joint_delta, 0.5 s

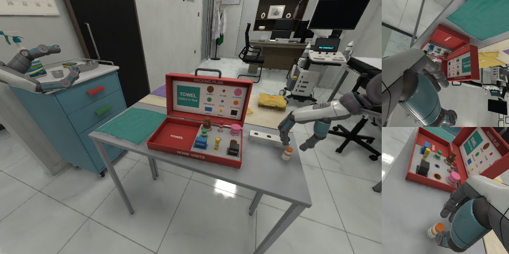R joints 108 89 -68 118 103 -58 -19, 612 -410 93, 0 0 -100, 70 71 0, 31, tips 21 32 154, 30 84 155, 6 84 155. L joints 101 73 -47 99 -36 59 -20, 779 318 337, 62 -73 27, 31 55 77, 52, tips 21 -22 153, 30 -94 155, 6 -94 154. Torso joints 277. Base. Head -6 36. Camera 266 -9 441, 80 -9 -59, -11 -99 0

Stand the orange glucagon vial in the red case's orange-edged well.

R474503487505486533494481t500510500i500491500m500489500 L500500500500500500500501t500500500i500500500m500500500 B500500500
